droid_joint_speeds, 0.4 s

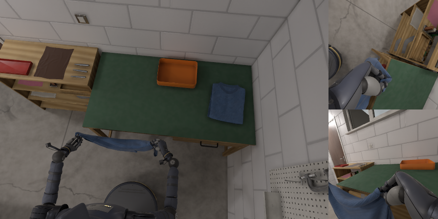R joints -2 22 -1 85 97 -42 -33, 521 -199 925, 20 78 -59, 94 1 34, 0, tips 10 47 122, 22 46 124, 3 52 128, -13 47 122, -27 49 110. L joints -6 26 4 109 29 -62 149, 536 329 968, 88 -40 -24, 8 -38 92, 0, tips 17 -46 123, 23 -56 127, 4 -46 125, -13 -47 121, -27 -49 110. Torso joints 850. Base. Camera 237 -303 2361, 36 2 -93, 7 -100 0

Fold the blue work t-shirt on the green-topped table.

[-0.11, 0.12, -0.14, 0.21, -0.37, 0.36, 1.02, 1.00, 0.000, 0.000, 0.000, 0.000, 0.000, 0.000, 0.000, 0.000, 0.000, 0.000, 0.000, 0.000, 0.000, 0.000, 0.000, 0.05, 0.00, -0.01, -0.04, 0.01, -0.01, -0.01, 1.00, 0.000, 0.000, 0.000, 0.000, 0.000, 0.000, 0.000, 0.000, 0.000, 0.000, 0.000, 0.000, 0.000, 0.000, 0.000, 0.000, 0.000, 0.000, 0.000]
